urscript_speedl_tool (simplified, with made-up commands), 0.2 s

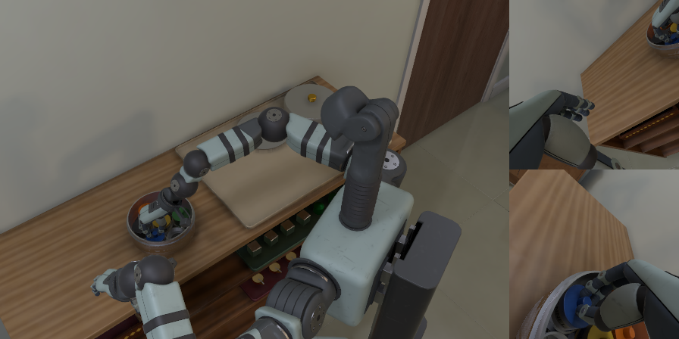R -273 1247 917, 0 100 -1, -100 0 -9, 7, tips 13 29 104, 20 48 106, 5 48 105, -8 36 46. L -285 1069 614, 0 100 -1, 82 -1 -58, 81, tips 13 10 103, 18 -89 104, 3 -89 105, -11 -90 102. Base. Camera 1310, 0 73 68, 100 0 0

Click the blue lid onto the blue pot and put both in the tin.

right: speedl(in_tool([-0.001, 0.000, 0.018, 0.00, 0.00, 0.00]), a=5)
right: rq_move(255)
right: set_thumb([0.000, 0.000, 0.000])
right: set_index([0.000, 0.000, 0.000])
right: set_middle([0.000, 0.000, 0.000])
right: set_ring([0.000, 0.000, 0.000])
left: speedl(in_tool([0.000, 0.000, 0.000, 0.00, 0.00, 0.00]), a=5)
left: rq_move(0)
left: set_thumb([0.000, 0.000, 0.000])
left: set_index([0.000, 0.000, 0.000])
left: set_middle([0.000, 0.000, 0.000])
left: set_ring([0.000, 0.000, 0.000])
set_base([0.000, 0.000, 0.00])
